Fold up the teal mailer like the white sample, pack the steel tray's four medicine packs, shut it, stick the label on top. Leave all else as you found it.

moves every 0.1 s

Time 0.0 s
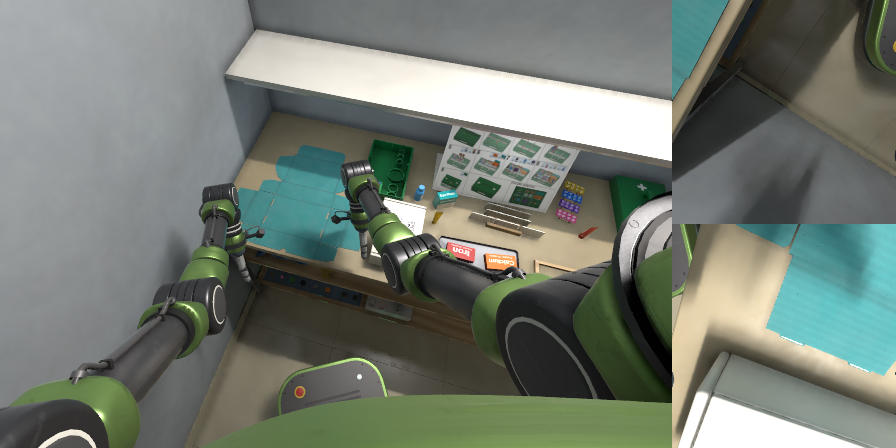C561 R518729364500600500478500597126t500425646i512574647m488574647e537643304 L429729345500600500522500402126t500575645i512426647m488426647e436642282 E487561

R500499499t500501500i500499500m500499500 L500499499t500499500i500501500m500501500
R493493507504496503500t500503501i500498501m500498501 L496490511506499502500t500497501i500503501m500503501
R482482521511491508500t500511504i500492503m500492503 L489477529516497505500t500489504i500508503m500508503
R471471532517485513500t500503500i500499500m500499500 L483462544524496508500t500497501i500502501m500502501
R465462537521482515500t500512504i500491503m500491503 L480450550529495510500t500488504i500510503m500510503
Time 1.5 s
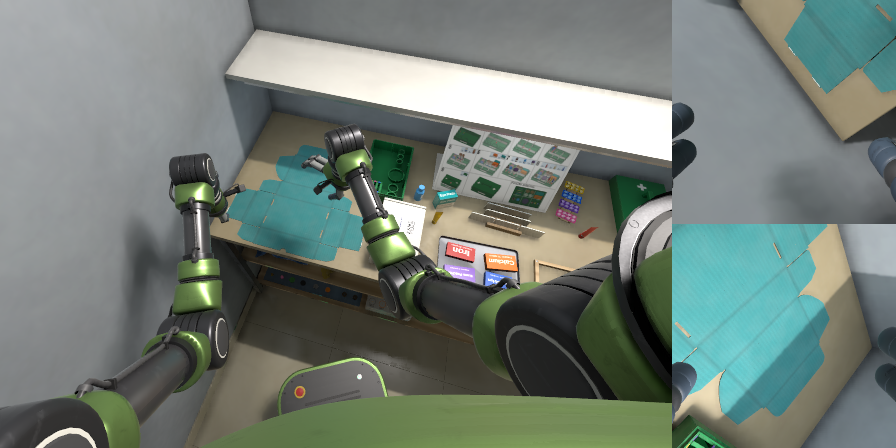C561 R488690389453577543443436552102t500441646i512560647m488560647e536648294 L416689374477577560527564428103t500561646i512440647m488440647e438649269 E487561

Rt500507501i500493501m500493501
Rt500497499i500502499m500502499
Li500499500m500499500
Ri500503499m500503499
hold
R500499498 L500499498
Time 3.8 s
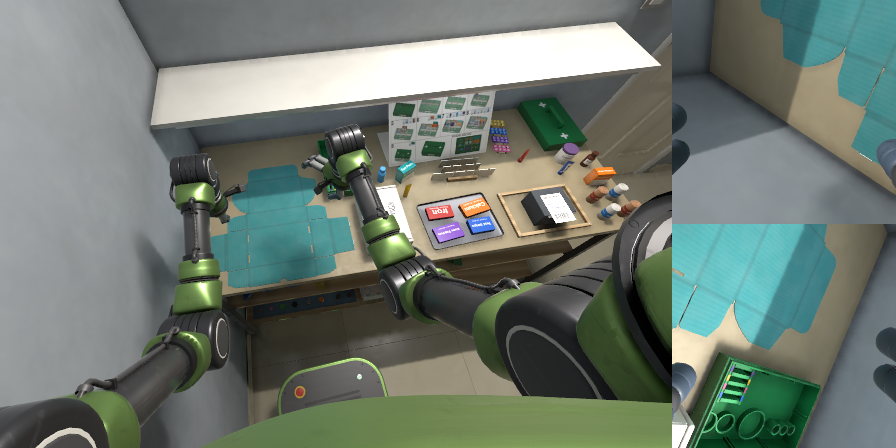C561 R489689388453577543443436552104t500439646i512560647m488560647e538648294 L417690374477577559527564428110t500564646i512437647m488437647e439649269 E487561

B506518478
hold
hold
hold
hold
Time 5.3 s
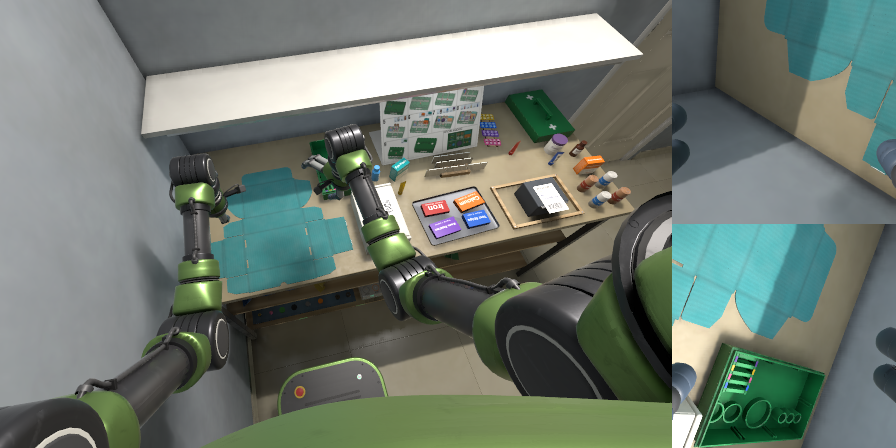C561 R488689389452577543443436552104t500439646i512560647m488560647e536648294 L416689374477577560527564428110t500564646i512437647m488437647e437649269 E487561

R500502499 L500502499
R501508498e499508502 L501508498e500508502
R501517498e499517502 L501517498e500517502
R501526499e500525501 L501526499e500525502
R500533499e500528501 L500533499e500528501
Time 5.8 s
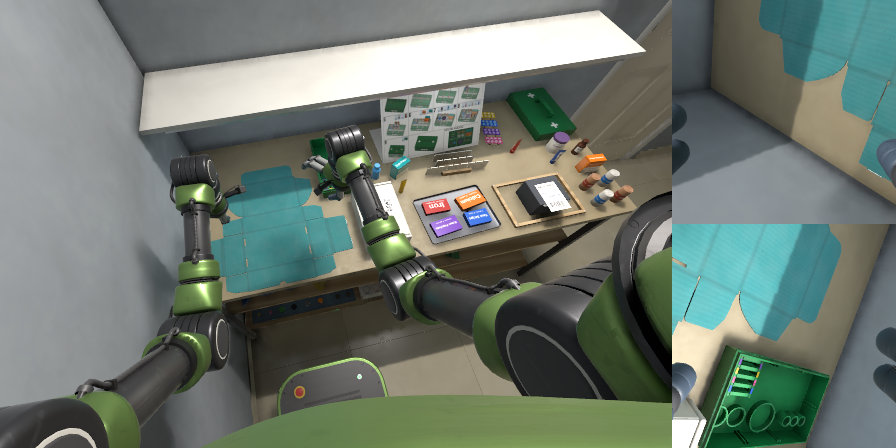C561 R488690389452577543443436552104t500439646i512560647m488560647e536648294 L416690374477577559527564428110t500564646i512437647m488437647e438649269 E487561

R500532500e500528501 L500532500e500528501
R500530499e500528501 L500530499e500528501
R500528499e499528502 L500528499e500528502
R501528498e499528502 L500528498e500528502
R501528498e499528502 L500527498e500528502
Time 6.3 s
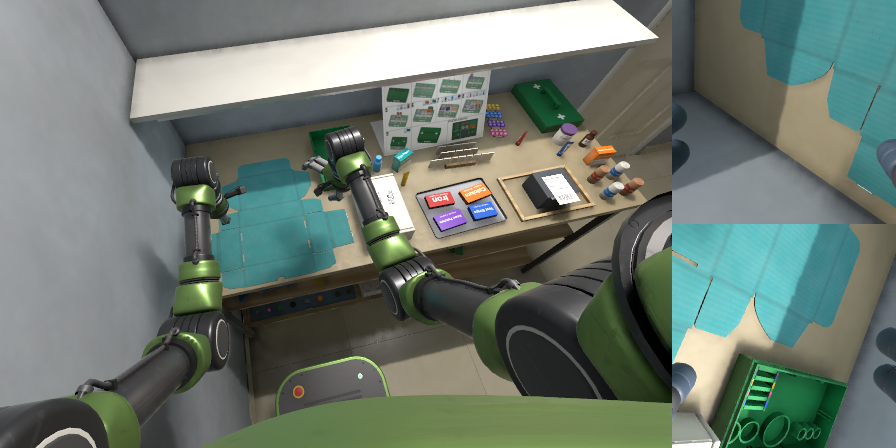C561 R488691389452577543443436552104t500439646i512560647m488560647e536648294 L416691374477577560527564428110t500564646i512437647m488437647e438649269 E487561

R500527499e499528502 L500527499e500528502
R500526499e499528502 L501525499e500528502
R500521499e499527503 L501521499e500527503
hold
hold
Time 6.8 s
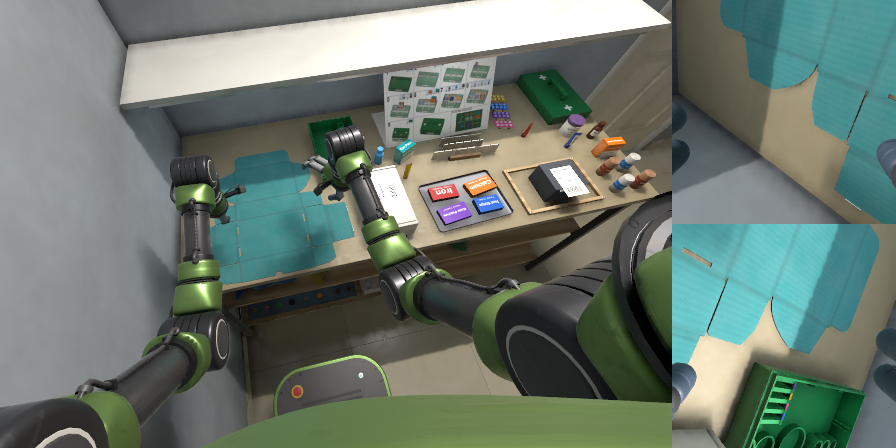C561 R488690388453577543443436552104t500439646i512560647m488560647e536648294 L416690374477577559527564428110t500564646i512437647m488437647e438649269 E487561

L500501499
hold
hold
E500498
E499491
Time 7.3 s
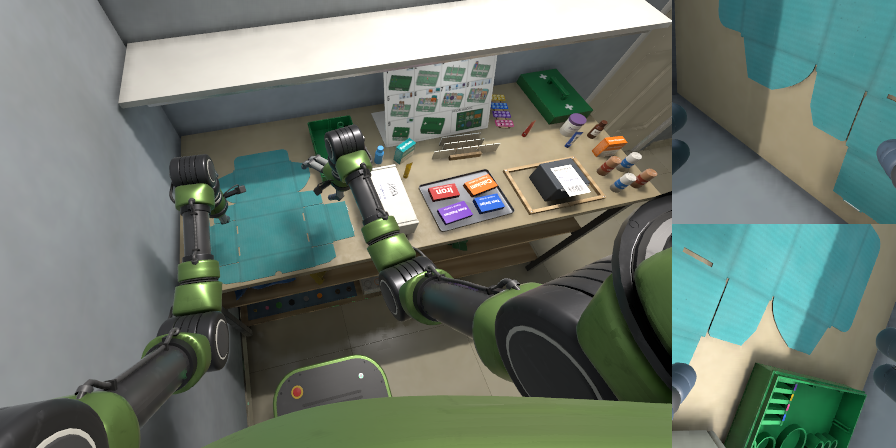C561 R488689388452577543443436552104t500439646i512560647m488560647e536648294 L416689374477577560527564428110t500564646i512437647m488437647e438649269 E487561

E498487
hold
hold
hold
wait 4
R499507519i500499500m500499500 L475500502t500499500
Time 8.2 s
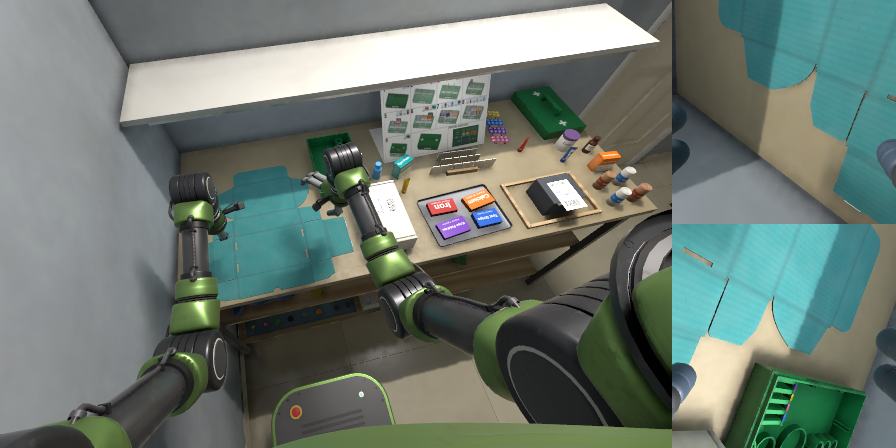C559 R487690388452577543443436551104t500439646i512560647m488560647e536649293 L415690372477577559528564428110t500564646i512437647m488437647e437650268 E487558

R498516537t500507501i500495501m500495501 L450501506t500493501i500505501m500505501
R496530551t500503500i500497500m500497500 L432505511t500497500i500504500m500504500
R495539550t500502500 L430513517501500500500t500496500i500505500m500505500
R496532535t500514501i500488501m500488501 L444527525t500497500i500504500m500504500
R498519518t500501500i500498500m500498500 L461538530t500496500i500504500m500504500
